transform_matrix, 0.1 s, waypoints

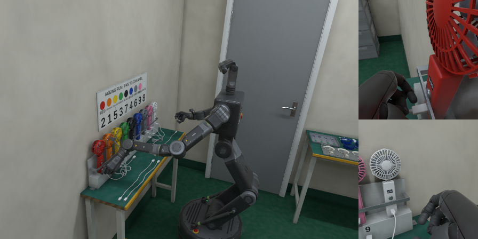R 440 -247 160, 67 33 -67, 67 -66 34, 9, tips 17 29 106, 18 65 108, 6 43 74, -10 40 66, -21 39 59. L 620 556 87, 58 -2 -82, 7 -99 8, 15, tips 17 -27 107, 17 -68 107, 7 -44 68, -10 -41 59, -22 -41 53. Base. Camera -191 1722 1023, 27 -88 -38, -95 -32 7
right matrix: 0.329 0.669 0.667 0.440 0.672 -0.662 0.332 -0.247 0.663 0.339 -0.667 0.160; gripper: 0.009; thumb: 0.017 0.029 0.106; index: 0.018 0.065 0.108; middle: 0.006 0.043 0.074; ring: -0.010 0.040 0.066; little: -0.021 0.039 0.059
left matrix: 0.813 0.073 0.577 0.620 0.104 -0.994 -0.020 0.556 0.573 0.076 -0.816 0.087; gripper: 0.015; thumb: 0.017 -0.027 0.107; index: 0.017 -0.068 0.107; middle: 0.007 -0.044 0.068; ring: -0.010 -0.041 0.059; little: -0.022 -0.041 0.053
base: 0.000 0.000 0.000

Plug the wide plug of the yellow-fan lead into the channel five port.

right matrix: 0.338 0.662 0.669 0.439 0.664 -0.671 0.329 -0.247 0.667 0.333 -0.667 0.160; gripper: 0.010; thumb: 0.017 0.030 0.106; index: 0.018 0.065 0.107; middle: 0.006 0.043 0.073
left matrix: 0.812 0.069 0.579 0.618 0.097 -0.995 -0.017 0.557 0.575 0.070 -0.815 0.087; gripper: 0.016; thumb: 0.017 -0.026 0.107; index: 0.016 -0.069 0.107; middle: 0.007 -0.043 0.073; ring: -0.010 -0.040 0.065; little: -0.021 -0.040 0.057
base: 0.000 -0.001 0.000
